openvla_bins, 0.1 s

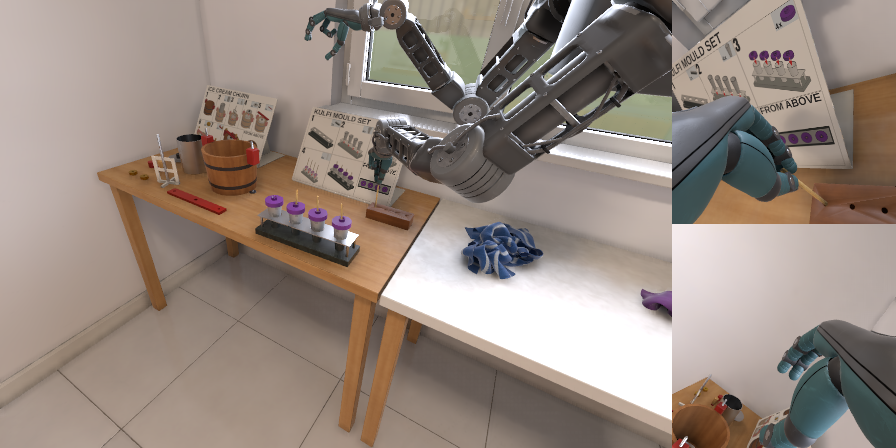R -48 -513 916, -61 55 56, -73 -67 -14, 60, tips 15 9 124, 24 84 126, 7 84 125, -10 40 66. L 140 -146 1028, -6 79 61, 6 62 -78, 0, tips 15 -37 125, 21 -51 124, 7 -49 125, -10 -41 59. Base. Camera 562, 6 -84 -54

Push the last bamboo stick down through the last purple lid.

128 128 128 128 128 128 158 128 128 128 128 128 128 128 128 128 128 128 128 128 122 124 128 128 128 0 128 128 128 128 128 128 128 128 128 128 128 128 128 128 128
